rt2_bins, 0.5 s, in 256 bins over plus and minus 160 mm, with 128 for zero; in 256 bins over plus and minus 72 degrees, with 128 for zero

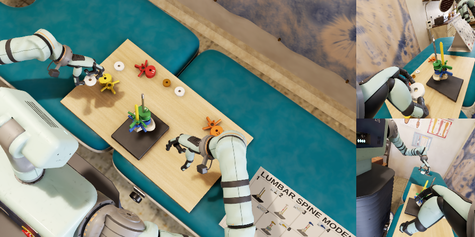R 331 -196 1015, -46 12 -88, 26 97 0, 39, tips 13 4 105, 13 75 105, 5 36 63. L 376 176 947, -19 -38 -90, -89 45 0, 22, tips 14 -15 91, 14 -61 92, 5 -37 59. Camera -39 -423 2339, 33 21 -92, 62 -78 4

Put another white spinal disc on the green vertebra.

0 128 128 128 128 128 128 130 128 128 128 128 128 128 128 128 128 145 58 187 128 128 81 191 128 128 128 128 128 128 128 128 128
